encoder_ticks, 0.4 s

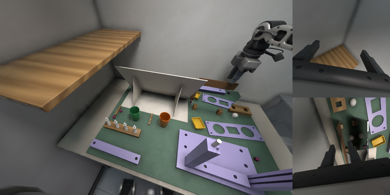R joints 101 42 -109 49 -77 87 107, 573 -400 213, 1 -1 -100, -98 20 -1, 33. L joints 151 5 -112 37 -97 94 -131, 532 209 742, 73 50 -45, 57 -82 0, 110. Torso joints 416. Base. Head 5 46. Camera 120 6 510, 69 6 -72, 8 -100 0
3203,2522,810,2604,1174,3034,3266,33,3762,2103,769,2469,950,3123,555,110,416,0,0,2048,2100,2573

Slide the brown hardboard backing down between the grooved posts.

3157,2528,810,2615,1168,2981,3278,33,3762,2103,769,2469,950,3123,555,110,416,0,0,2048,2100,2573
